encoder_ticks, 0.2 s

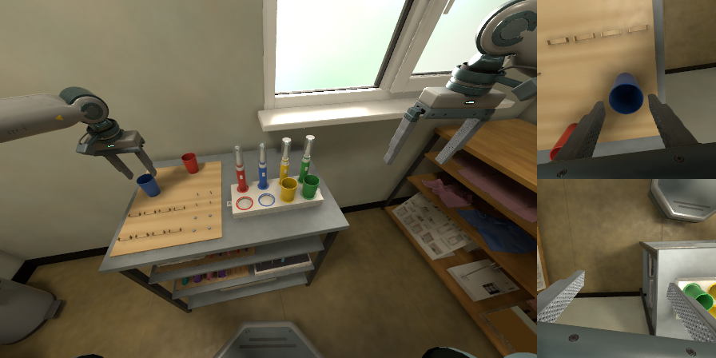R joints 110 65 -85 112 -73 108 -129, 498 -387 1039, 0 0 -100, 0 100 0, 128. L joints 111 63 -113 101 -88 78 -133, 612 443 892, 14 3 -99, -18 98 0, 67. Torso joints 595. Base. Camera 137 -1 1324, 71 -1 -70, -2 -100 0
3302,2783,1081,3325,1222,3276,578,128,3316,2762,757,3199,1052,2940,536,67,595,0,0,2048

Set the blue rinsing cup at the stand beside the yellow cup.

3302,2783,1081,3325,1221,3276,578,128,3299,2763,753,3201,1041,2923,539,67,595,0,0,2048
